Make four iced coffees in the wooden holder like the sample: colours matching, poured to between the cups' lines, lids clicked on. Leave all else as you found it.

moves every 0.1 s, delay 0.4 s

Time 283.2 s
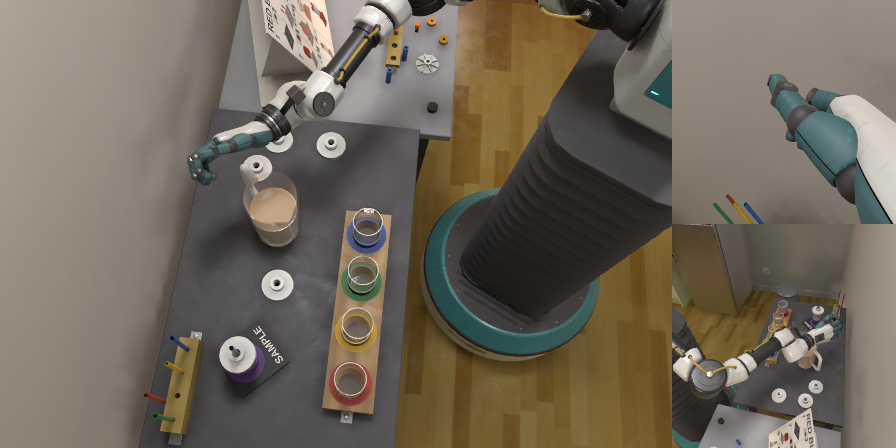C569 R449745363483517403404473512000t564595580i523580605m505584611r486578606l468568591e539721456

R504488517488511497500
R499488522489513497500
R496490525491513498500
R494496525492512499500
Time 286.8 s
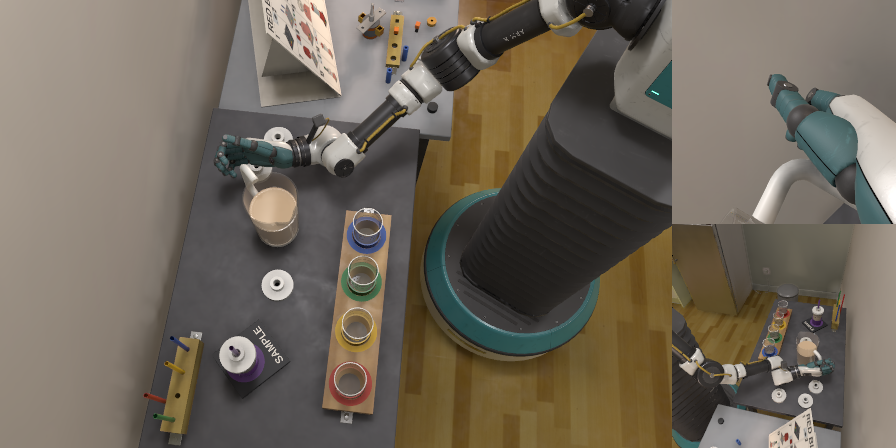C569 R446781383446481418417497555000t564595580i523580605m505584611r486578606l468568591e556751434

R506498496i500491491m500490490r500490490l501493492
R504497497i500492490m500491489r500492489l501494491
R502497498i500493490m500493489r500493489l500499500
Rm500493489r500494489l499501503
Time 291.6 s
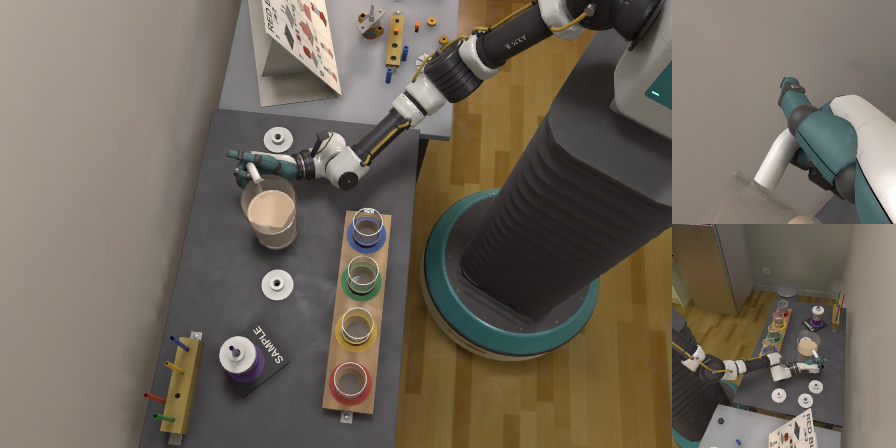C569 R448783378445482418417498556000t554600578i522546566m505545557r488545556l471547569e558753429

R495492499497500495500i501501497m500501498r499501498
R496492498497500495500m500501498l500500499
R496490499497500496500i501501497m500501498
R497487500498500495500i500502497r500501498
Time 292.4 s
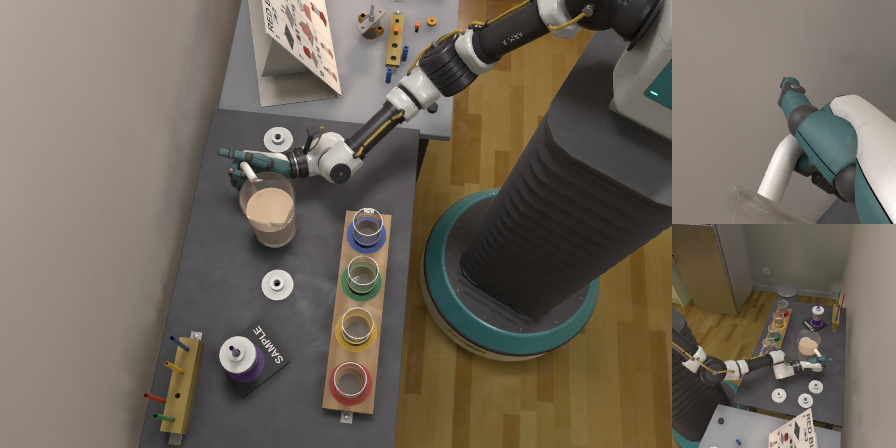C569 R444780378444481419417506556000t554600578i522542562m505544553r487544555l471548567e555751432

R501494500499500497500i501502497
Rr500501498
R501497500l500500499
hold
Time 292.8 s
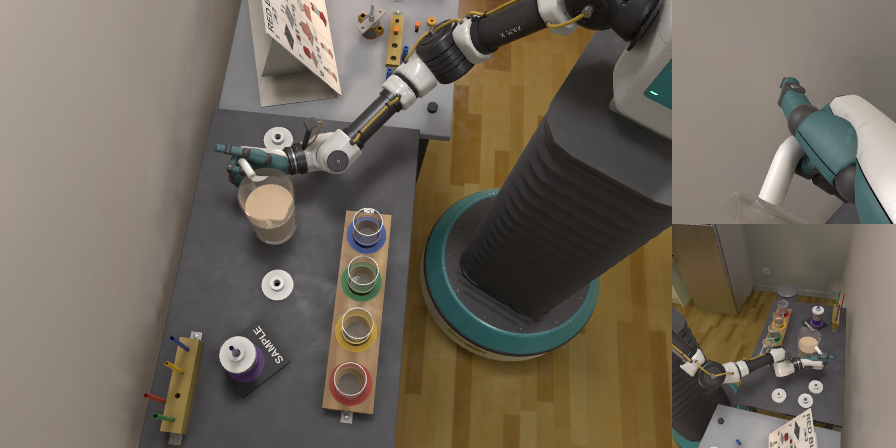C569 R444775378444482419417509556000t554600578i522541560m505544553r487543553l471549567e554748437

R501497500499500497500
Rl500500499
hold
hold
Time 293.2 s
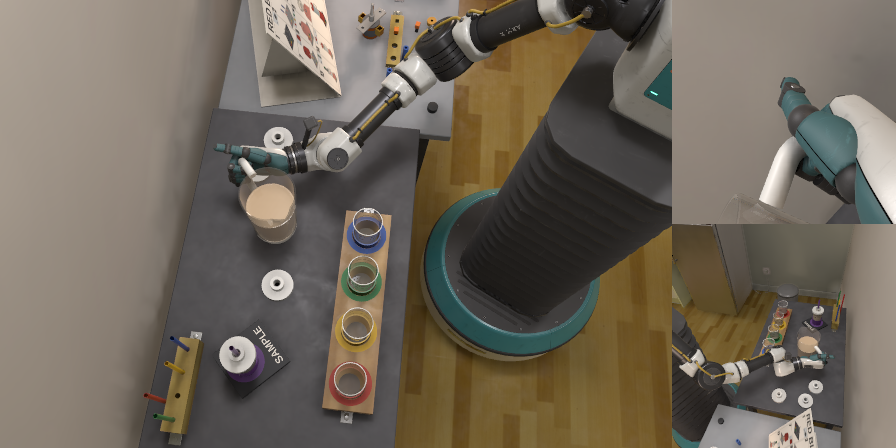C569 R444775378444482419417509556000t554600578i522540558m505543552r487543553l470549566e554748438

R500497500l500500499
hold
R502496500
R505496501500499498500l500500499
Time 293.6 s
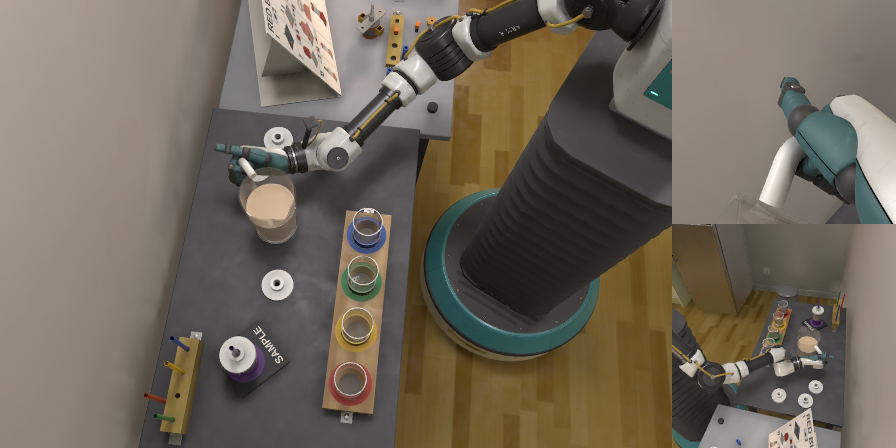C569 R444775378444482419417509556000t554600578i522540558m505543552r487543552l470549565e554747439

R509494502502499500500
R512492502505498502500
R517489503507498503500l500500499
R521486504508496504500
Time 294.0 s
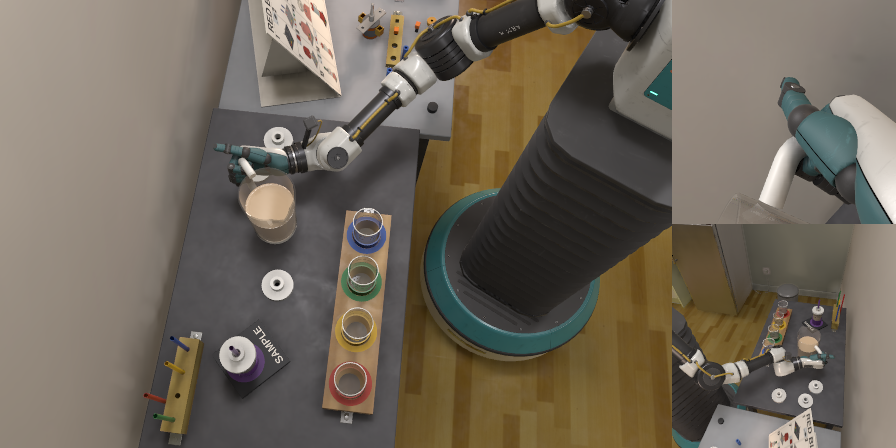C569 R444775378444482419417509556000t554600578i522540558m505543552r487543552l470550565e554747439

R526483504510495506500
R529482505512494508500
R533484506512495509500
R536486505513496510500
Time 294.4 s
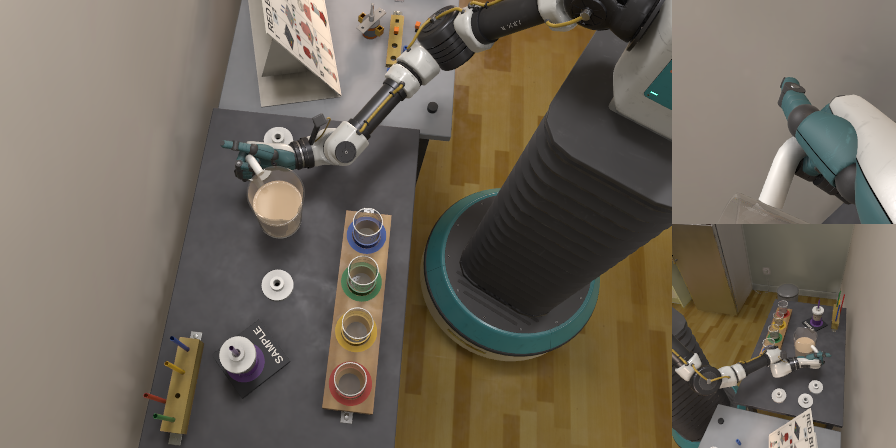C569 R449773379446486417416500554000t554600578i522540558m505543552r487543552l470550564e555746444

R538488503513497510500
R537491502513498510500r500501498
R534493501511499509500l500500499
R529493500510500508500
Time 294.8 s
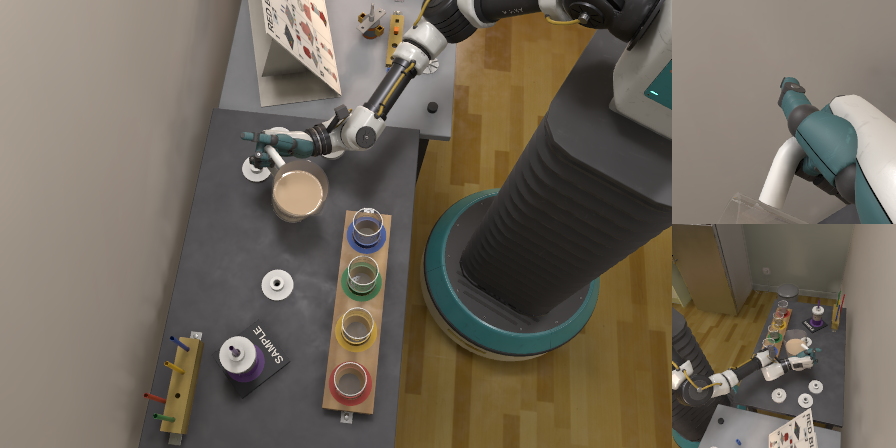C569 R460768381453493412414481547000t554600578i522540558m505543552r487543552l470550564e557741456

R524493499508500507500
R519494499507499505500
R513495500504499503500
R509496500503499501500
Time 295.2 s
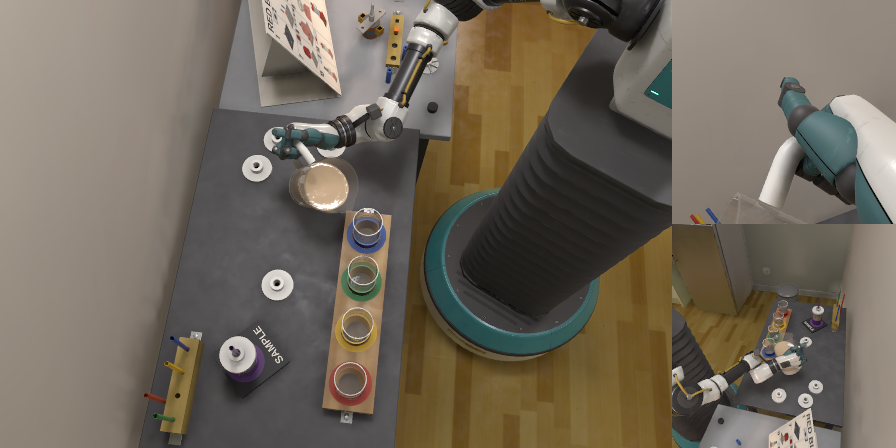C569 R474766382455501411418460541000t554600578i522540558m505543552r487543552l470550564e560737466

hold
hold
hold
R501497499501500499500
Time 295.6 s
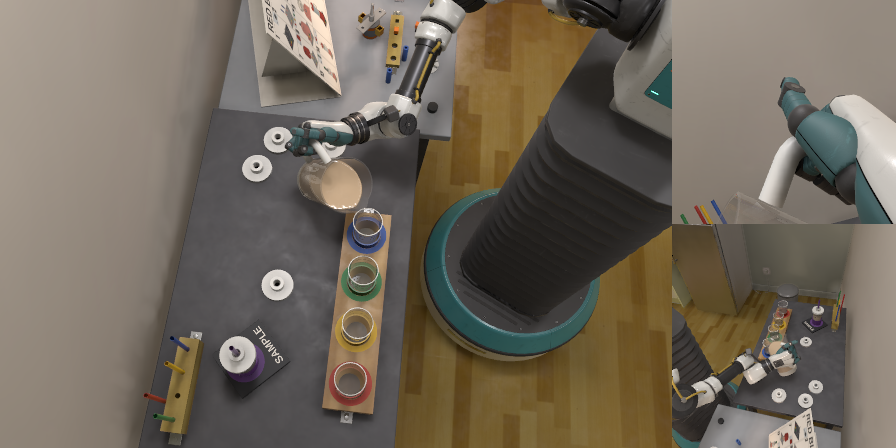C569 R481764382455504411421451537000t554600578i522540558m505543552r487543552l470550564e563735469

hold
R501497499502500499500
hold
hold
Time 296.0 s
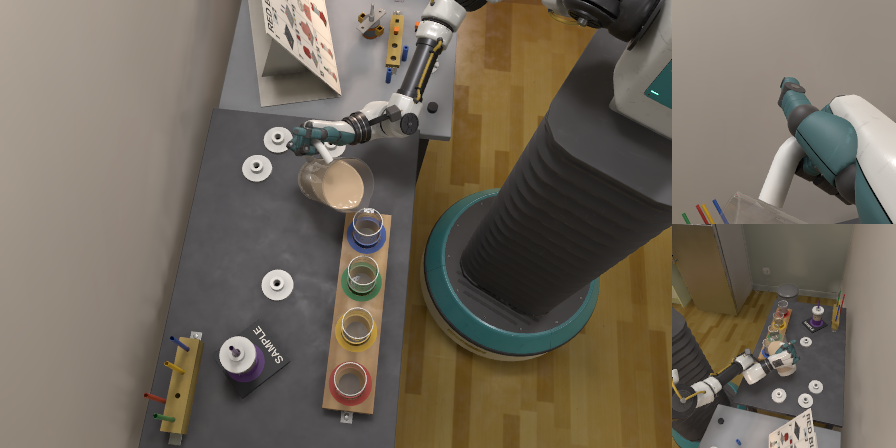C569 R481764382455505411421450537000t554600578i522540558m505543552r487543552l470550564e563735470

hold
hold
R501498499501500499500
hold
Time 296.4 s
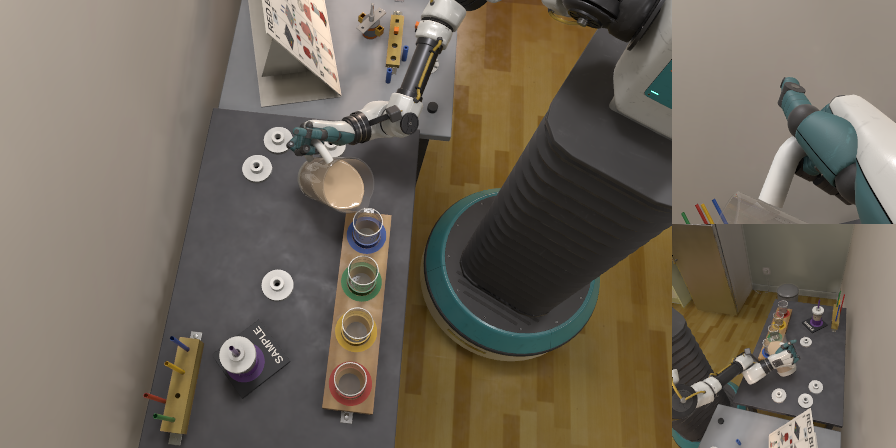C569 R481764382455505411422449536000t554600578i522540558m505543552r487543552l470550564e563735470

hold
hold
hold
hold
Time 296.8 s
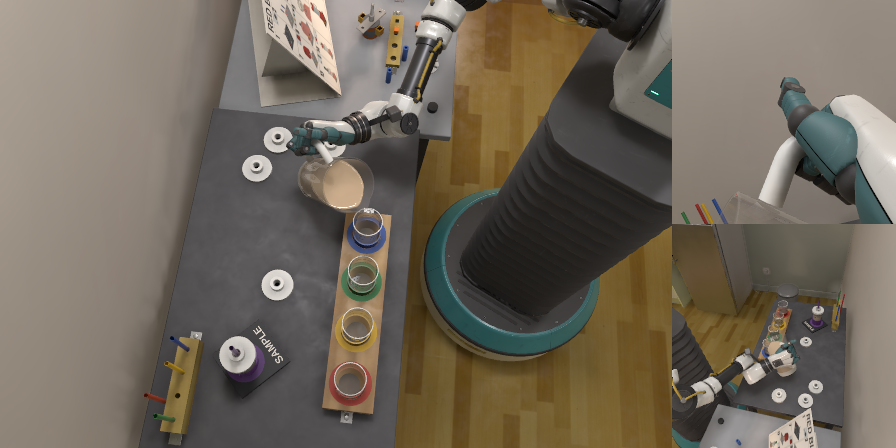C569 R481764382455505411422449536000t554600578i522540558m505543552r487543552l470550564e563735470

hold
hold
hold
R501497499502500499500
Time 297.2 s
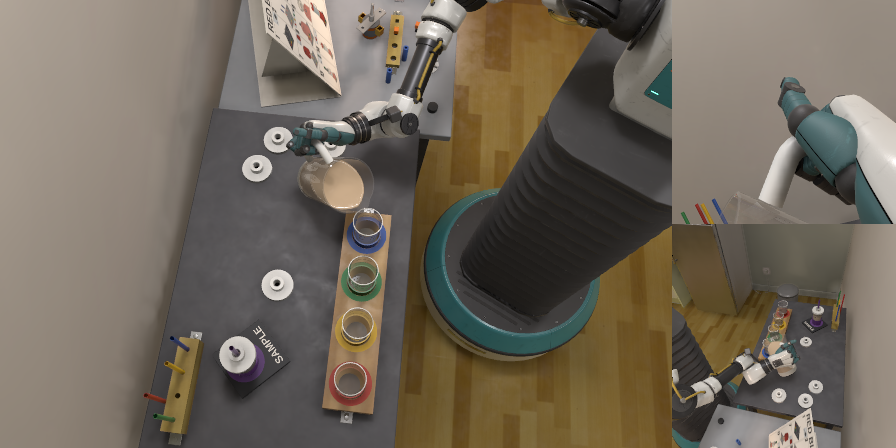C569 R481764382455505411422449536000t554600578i522540558m505543552r487543552l470550564e563735470

R502496498502500500500
R503495498503500501500
R504495497504500502500
R505495496505500503500
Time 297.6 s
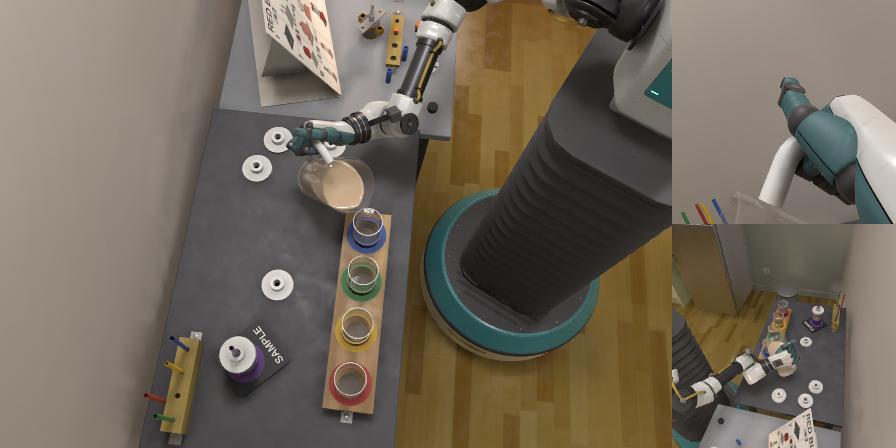C569 R481764382455505411422449536000t554600578i522540558m505543552r487543552l470550564e563735470

R505496496505500503500
R505496496505500503500
R504496496505500503500
R504495496505500503500
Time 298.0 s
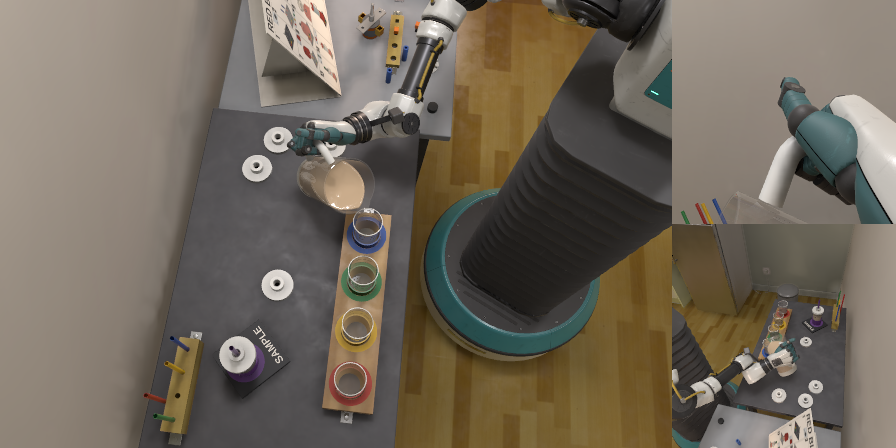C569 R482764381455507411424445534000t554600578i522540558m505543552r487543552l470550563e563735470

R503494496505500503500
R503494496505499502500
R503494497505499502500
R503495497504500501500
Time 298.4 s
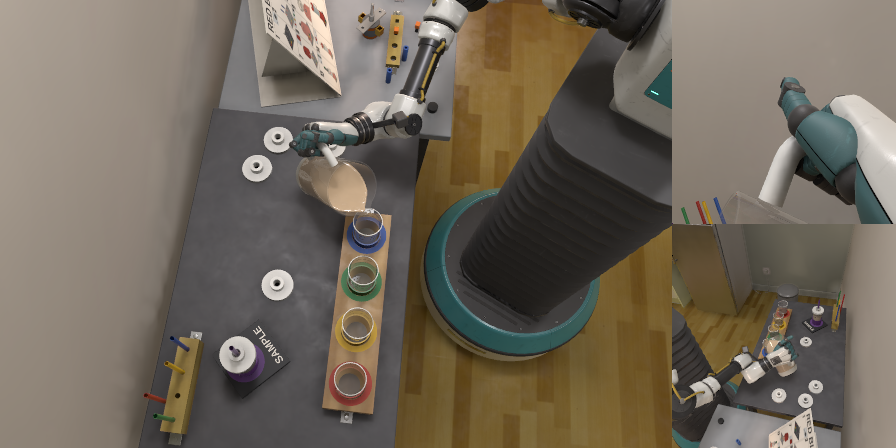C569 R483763380454509412428439531000t554600578i522540558m505543552r487543552l470550563e564735470

R503495498504500501500
R502495498503500501500
R502495498503500501500
R502496498503500500500
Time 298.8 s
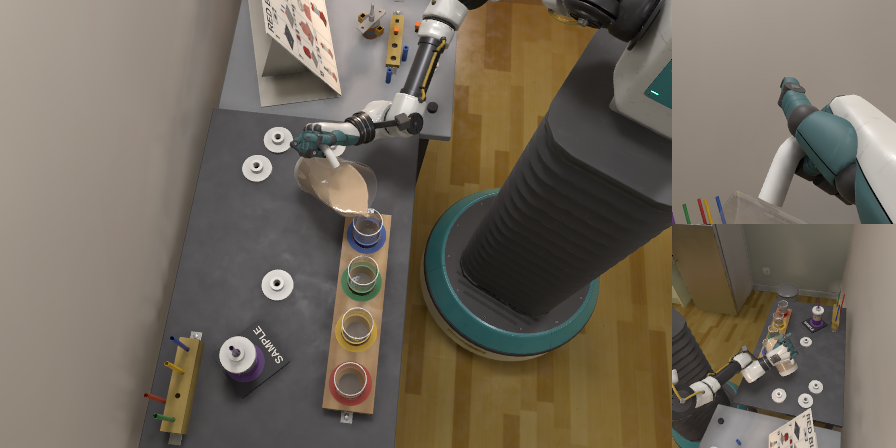C569 R484762379454511412430434528000t554600578i522540558m505543552r488543552l470550563e563734470

R502497498503500500500
R502497498
R502497498502500500500
R502496498502500500500l500500499
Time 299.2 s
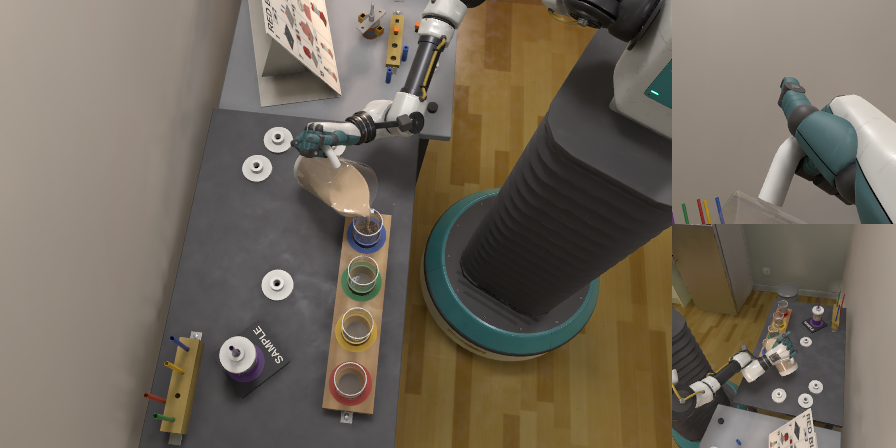C569 R485761379454513412432431526000t554600578i522540557m505543552r488543552l470550563e563734471

hold
R501497499502500500500r500501498
hold
hold
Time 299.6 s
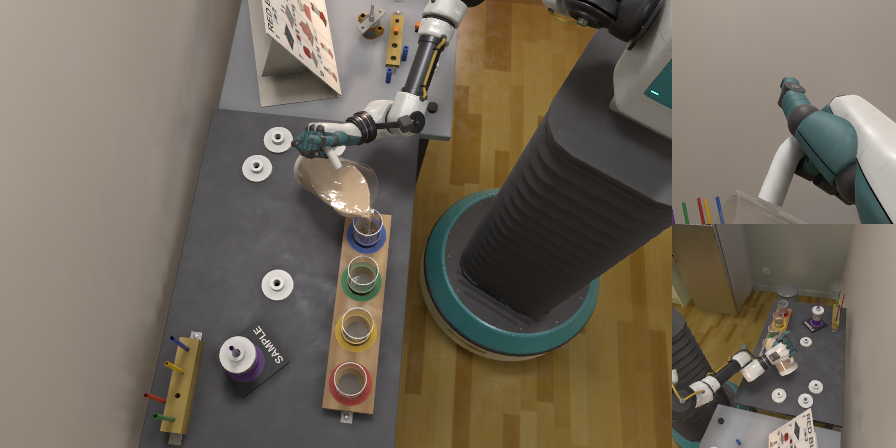C569 R485761378454513412433430525000t554600578i522540557m505543552r488543552l470550563e562733471

Rl500500499
hold
hold
hold
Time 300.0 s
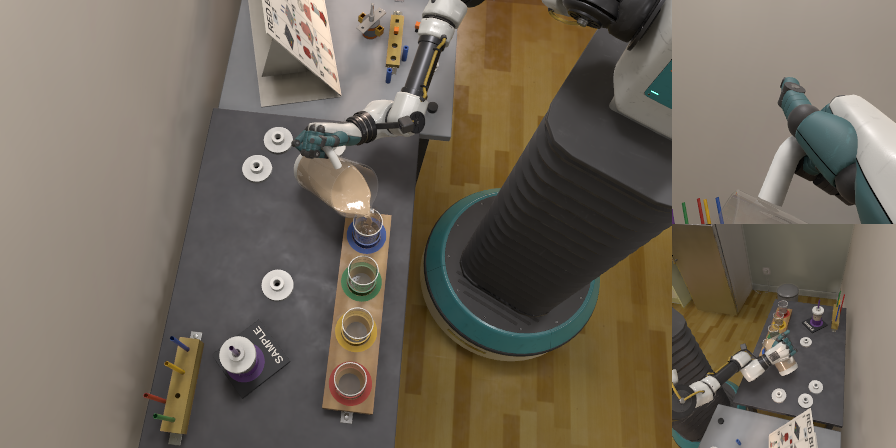C569 R485761378453514413434429524000t554600578i522541557m505543552r488542551l470549563e563733471

R500499499
Rl500500499
hold
hold
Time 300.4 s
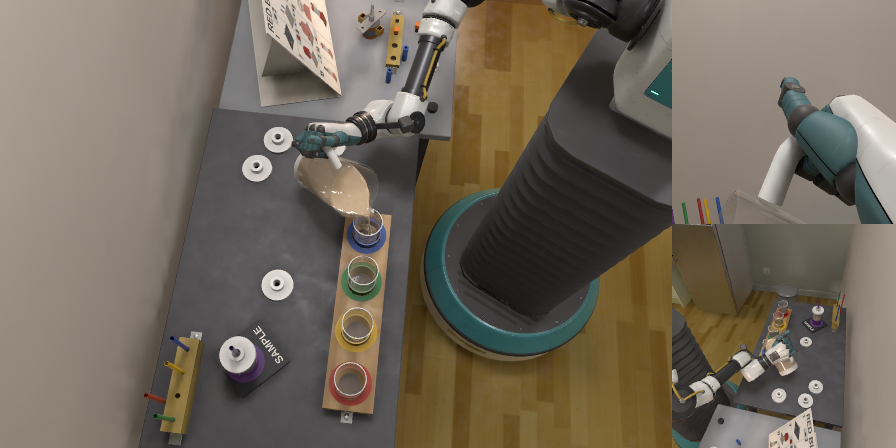C569 R485761378453514413434429524000t554600578i522541557m505543552r488542551l470549563e562733471

R501498499
hold
hold
R501497499
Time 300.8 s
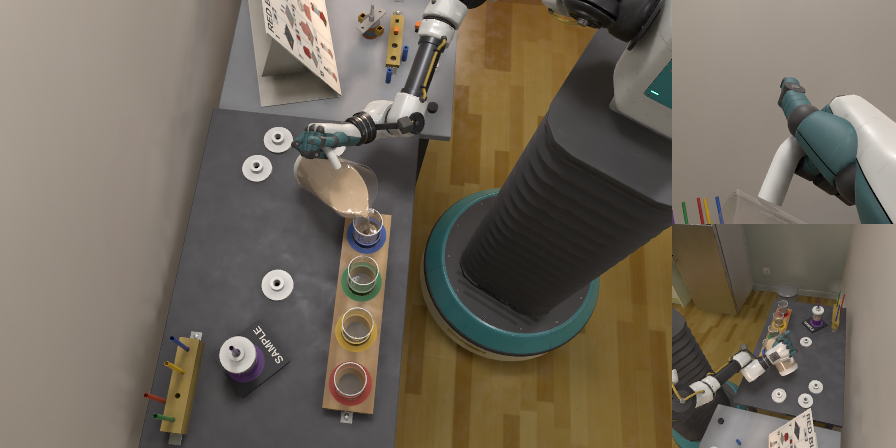C569 R485761378453514413434429524000t554600578i522541557m505543552r488542551l470549563e563734471

hold
hold
hold
hold
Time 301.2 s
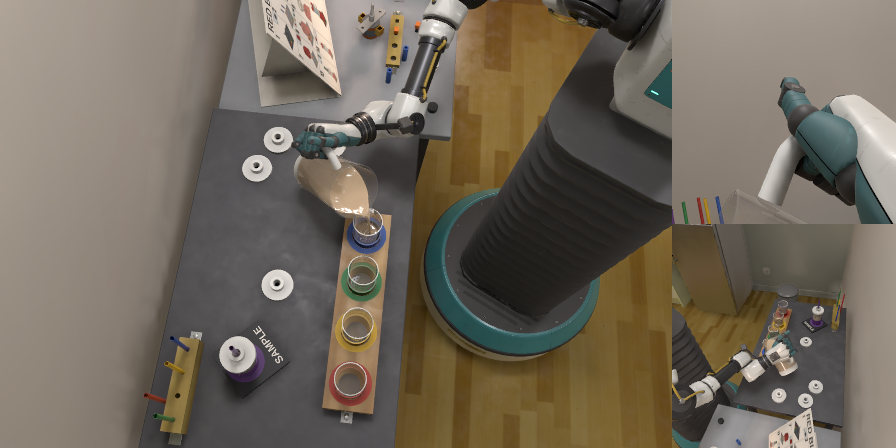C569 R485761378453514413434429524000t554600578i522541557m505543552r488542551l470549563e563734471

hold
hold
hold
hold
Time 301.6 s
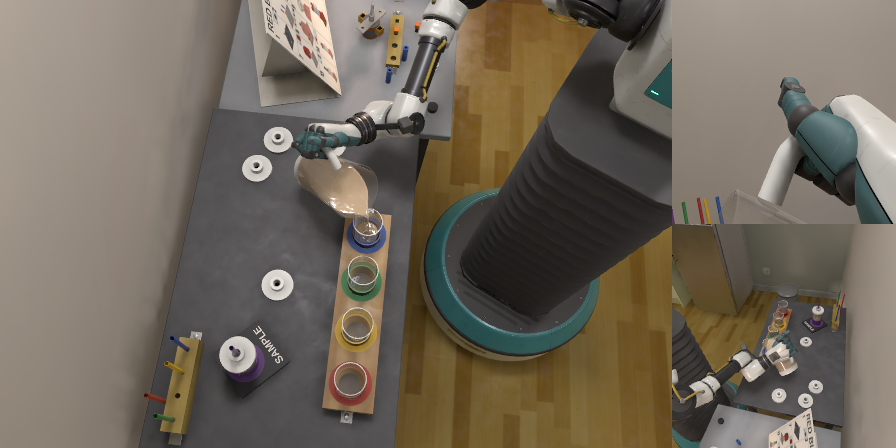C569 R485761378453514413434429524000t554600578i522541557m505543552r488542551l470549563e563734471

hold
hold
hold
hold
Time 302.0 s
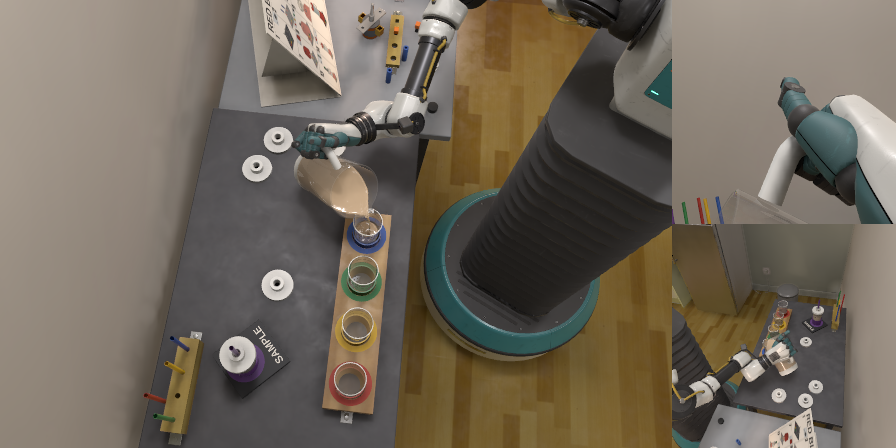C569 R485761378453514413434429524000t554600578i522541557m505543552r488542551l470549563e563734471

hold
hold
R501497499502500499500
R501497499503500500500
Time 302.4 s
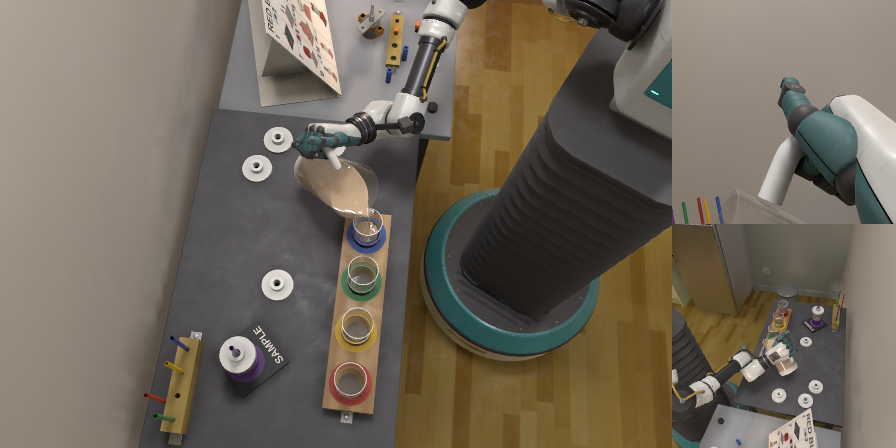C569 R485761378453514413434429524000t554600578i522541557m505543552r488542551l470549563e563734471

hold
hold
R501497499502500500500
hold
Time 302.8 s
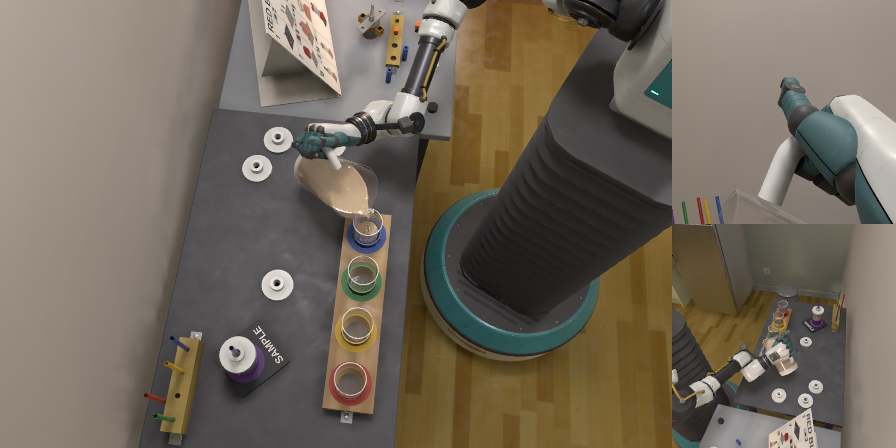C569 R485761378453514413434429524000t554600578i522541557m505543552r488542551l470549563e563734471

R501497499502500500500
hold
R501497499502500500500
hold
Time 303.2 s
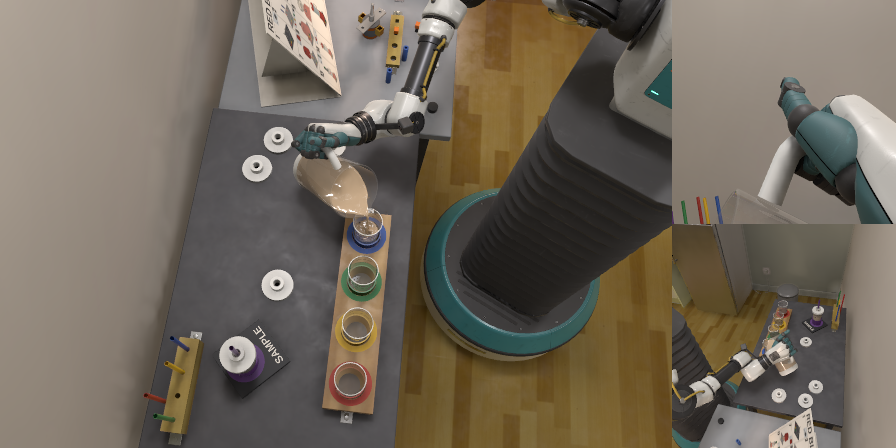C569 R485761378453515413434428523000t554600578i522541557m505543552r488542551l470549563e563733471

hold
R501497499502500499500
hold
hold
